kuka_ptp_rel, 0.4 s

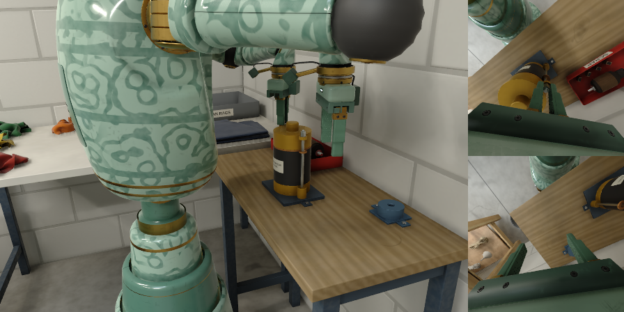R joints 89 67 -93 136 -130 105 56, 326 -263 1010, -1 -1 -100, 34 94 -1, 80. L joints 72 24 -79 113 115 -124 -101, 376 59 979, -1 0 -100, 76 64 0, 12. Torso joints 378. Base. Camera -77 -857 1243, 29 89 -34, 94 -33 -4

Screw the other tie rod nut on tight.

R: PTP_REL {A1 -0.04, A2 -0.01, A3 -0.02, A4 -0.08, A5 0.00, A6 -0.04, A7 -0.05}
L: PTP_REL {A1 -0.86, A2 -0.36, A3 1.01, A4 -0.57, A5 0.80, A6 -1.57, A7 -8.86}
L: GRIP(0.1)
